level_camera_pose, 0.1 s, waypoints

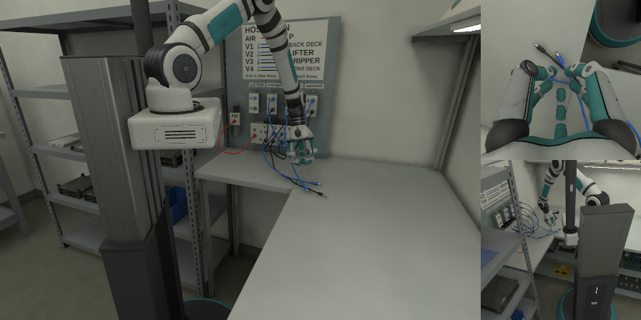R 244 411 993, 11 95 -30, -36 32 88, 31, tips 0 -24 146, 23 -7 146, 14 19 145, -14 19 145, -22 -7 146. Base. Camera 530, -1 37 93, 100 2 0
R561603498511595470464532588031t500500500i500500500m500500500r500500500l500500500 B500500500

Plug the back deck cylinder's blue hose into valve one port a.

R564615492508597479464523591030t500501500i498500500m499499500r501499500l502500500
